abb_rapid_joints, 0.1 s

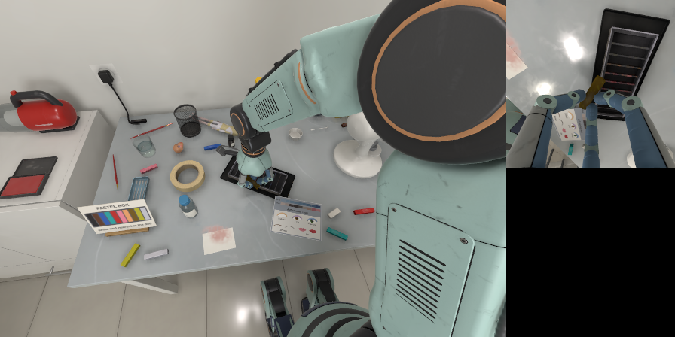R joints -19 14 115 -7 41 79, 383 135 74, -1 -2 -100, 57 -82 1, 14, tips 0 -17 146, 10 8 144, -11 9 144. Torso joints 147. Base. Head -10 56. Camera 53 198 635, 55 -10 -83, -17 -98 0
MoveAbsJ [-19.2,14.4,114.7,-6.7,41.2,79.1], vmax, fine, tool0;
g_MoveTo 13.6;
Set_thumb [0.0,-17.2,146.2];
Set_index [10.2,8.4,144.0];
Set_middle [-10.9,8.7,144.2];
Set_torso [147.1];
Set_base [0.0,0.0,0.0];
Set_head [-10.1,55.9];

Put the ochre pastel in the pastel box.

MoveAbsJ [-18.4,15.2,111.9,-6.3,42.9,93.9], vmax, fine, tool0;
g_MoveTo 0.0;
Set_thumb [0.0,-10.5,143.3];
Set_index [8.2,4.4,143.0];
Set_middle [-8.3,5.4,142.5];
Set_base [0.0,-0.2,0.0];
